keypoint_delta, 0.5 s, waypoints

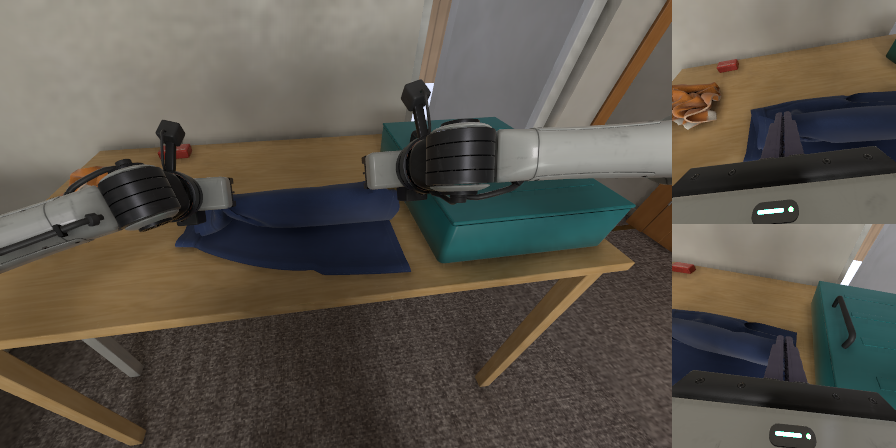R 86 275 458, -14 56 82, 99 0 17, 4. L -241 324 462, -9 56 82, 99 -1 12, 3. Base. Head -14 41. Camera 1179, 0 66 75, 100 0 0

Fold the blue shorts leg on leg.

R499565447506490507498490505 L487536481518492503526492509 B501500500 E501500
